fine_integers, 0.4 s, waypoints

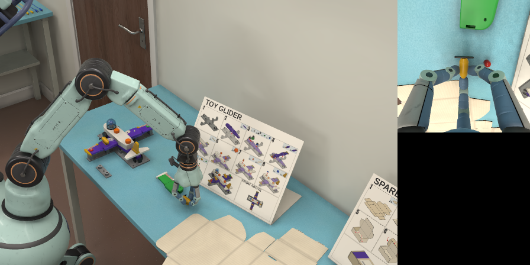R 380 -299 34, 0 0 -100, 89 -46 0, 14, tips 0 -16 146, 13 8 147, -12 7 146. Base. Camera -445 -1431 1300, 50 65 -57, 80 -61 0
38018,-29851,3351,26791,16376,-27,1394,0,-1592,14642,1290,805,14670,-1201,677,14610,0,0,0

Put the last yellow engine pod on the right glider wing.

42311,-16991,6126,26803,16385,-32,0,0,-771,14285,289,5,14070,-325,227,14119,0,4,0
